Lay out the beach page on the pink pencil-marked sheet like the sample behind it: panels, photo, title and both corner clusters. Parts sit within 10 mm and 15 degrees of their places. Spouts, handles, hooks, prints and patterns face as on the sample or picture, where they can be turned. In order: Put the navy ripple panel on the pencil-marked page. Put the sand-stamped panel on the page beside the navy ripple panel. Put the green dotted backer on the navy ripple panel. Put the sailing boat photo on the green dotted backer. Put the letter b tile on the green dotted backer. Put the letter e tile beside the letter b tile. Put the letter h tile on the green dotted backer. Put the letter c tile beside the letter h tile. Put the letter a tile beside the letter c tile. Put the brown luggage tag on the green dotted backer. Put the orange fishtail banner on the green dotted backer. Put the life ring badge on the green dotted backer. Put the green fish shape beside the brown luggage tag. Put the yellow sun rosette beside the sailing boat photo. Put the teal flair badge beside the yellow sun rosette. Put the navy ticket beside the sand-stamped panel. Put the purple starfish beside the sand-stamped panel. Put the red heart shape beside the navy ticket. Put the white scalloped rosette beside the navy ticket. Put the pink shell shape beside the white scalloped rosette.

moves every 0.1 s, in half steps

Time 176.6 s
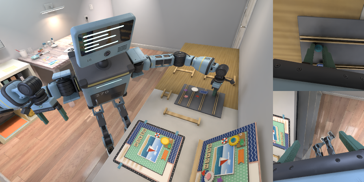C538 R388643376522597486403522504110e310628393 L639697475501600500436500423022e573638515

L479448483500502500500
L459446464500504500500
L433458441500506500500
L414476424499508502500
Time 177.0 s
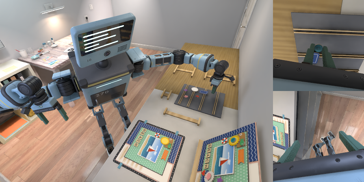C538 R388643376522597486403522504110e310628393 L631687467501600500435500424022e572636519

L405488416499508502500
L403490415499508502500
L401492414501508503500
L402492413501508503500e508500469
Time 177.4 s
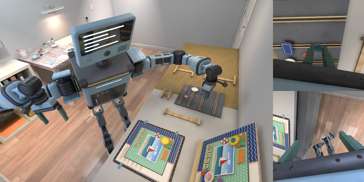C538 R388643376522597486403522504110e310628393 L610684449501600500430500429022e573637517

L405494416499508502500e509502456
L404494413497508501500e510508450
L403498415500508500500e509512441
L405498416500508500500e507512434
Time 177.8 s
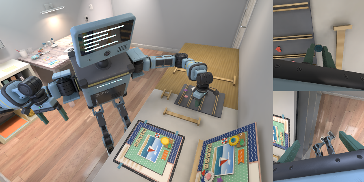C538 R388643376522597486403522504110e310628393 L589683431501600500426500433022e575638506

L405498416499508502500e504512426
L405500416499508502500e501510418
L405502414500508500500
L405504416500508500500
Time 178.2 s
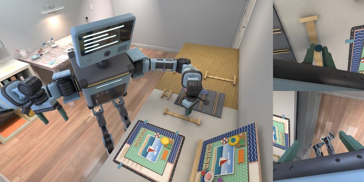C538 R388643376522597486403522504110e310628393 L569683412500600500422500437022e575640488

L403504415499508502500
L405506416499508502500
L405508416500508500500e469506401
L405510416500508500500e461502400
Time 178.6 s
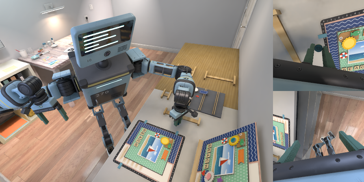C538 R388643376522597486403522504110e310628393 L550684396500600500419500441022e570643467

L408510417498508499500
L416516425498508499500
L441532448
L470546473
